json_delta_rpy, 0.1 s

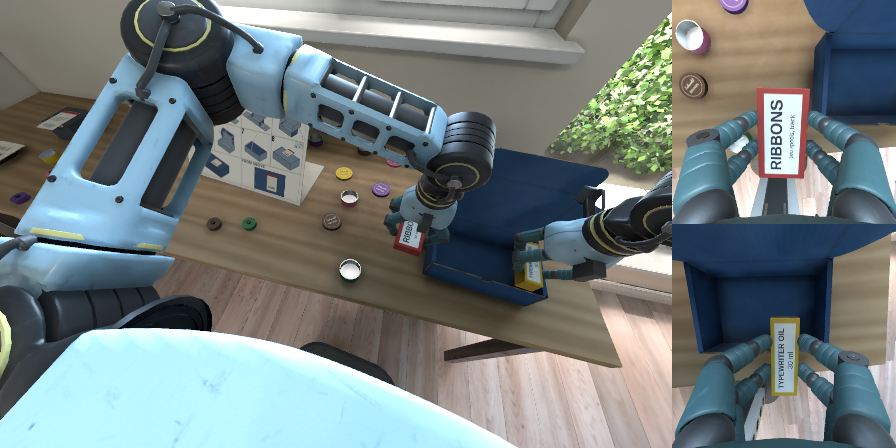R 416 -258 152, 21 0 -98, -1 -100 0, 24, tips 18 -19 131, 19 21 131, -19 21 131, -19 -20 131. L 413 -38 152, 19 0 -98, -1 -100 0, 46, tips 18 30 131, 19 -33 131, -19 -34 131, -19 29 131. Base. Head 20 55. Camera 121 23 535, 53 20 -82, 34 -94 0

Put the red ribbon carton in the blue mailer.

{"right": {"grip": 0.09}, "left": {"grip": 0.28}, "base": {"forward": 2.4, "left": -23.4, "turn_left": 0.1}}
